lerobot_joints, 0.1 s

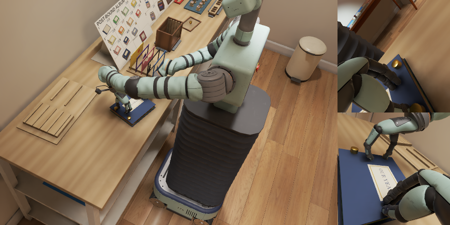R joints 21 21 -52 101 34 -56 54, 369 36 39, -7 34 -94, 88 47 11, 5, tips 13 32 105, 20 47 106, 7 54 108. L joints 69 24 -91 49 -110 113 -10, 434 167 41, 1 -1 -100, 99 -13 1, 32, tips 11 -16 104, 20 -60 106, 5 -60 105. Torso joints 342. Base. Camera -69 1115 1322, 17 -62 -76, -91 -40 11
{"right_j1.pos": 21.3, "right_j2.pos": 21.0, "right_j3.pos": -52.3, "right_j4.pos": 100.6, "right_j5.pos": 33.6, "right_j6.pos": -56.1, "right_j7.pos": 54.5, "right_grip.pos": 7, "right_thumb_x.pos": 13.0, "right_thumb_y.pos": 32.4, "right_thumb_z.pos": 104.6, "right_index_x.pos": 19.6, "right_index_y.pos": 46.6, "right_index_z.pos": 105.8, "right_middle_x.pos": 6.6, "right_middle_y.pos": 54.2, "right_middle_z.pos": 108.0, "left_j1.pos": 68.7, "left_j2.pos": 24.5, "left_j3.pos": -91.0, "left_j4.pos": 48.7, "left_j5.pos": -110.0, "left_j6.pos": 112.8, "left_j7.pos": -10.1, "left_grip.pos": 40, "left_thumb_x.pos": 10.9, "left_thumb_y.pos": -15.6, "left_thumb_z.pos": 104.5, "left_index_x.pos": 19.6, "left_index_y.pos": -60.3, "left_index_z.pos": 105.5, "left_middle_x.pos": 5.1, "left_middle_y.pos": -60.2, "left_middle_z.pos": 105.4, "t1.pos": 341.5, "forward.pos": 0.0, "left.pos": 0.0, "turn_left.pos": 0.0}

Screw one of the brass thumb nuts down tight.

{"right_j1.pos": 21.4, "right_j2.pos": 20.8, "right_j3.pos": -52.7, "right_j4.pos": 99.0, "right_j5.pos": 34.2, "right_j6.pos": -56.1, "right_j7.pos": 54.3, "right_grip.pos": 0, "right_thumb_x.pos": 13.1, "right_thumb_y.pos": 32.0, "right_thumb_z.pos": 104.6, "right_index_x.pos": 19.7, "right_index_y.pos": 45.9, "right_index_z.pos": 105.3, "right_middle_x.pos": 4.6, "right_middle_y.pos": 39.2, "right_middle_z.pos": 103.0, "left_j1.pos": 68.9, "left_j2.pos": 23.4, "left_j3.pos": -91.4, "left_j4.pos": 45.3, "left_j5.pos": -109.6, "left_j6.pos": 113.9, "left_j7.pos": -12.0, "left_grip.pos": 62, "left_thumb_x.pos": 22.7, "left_thumb_y.pos": 2.1, "left_thumb_z.pos": 104.3, "left_index_x.pos": 19.6, "left_index_y.pos": -60.5, "left_index_z.pos": 105.6, "left_middle_x.pos": 5.0, "left_middle_y.pos": -60.3, "left_middle_z.pos": 105.4, "t1.pos": 340.8, "forward.pos": 0.0, "left.pos": 0.0, "turn_left.pos": 0.0}
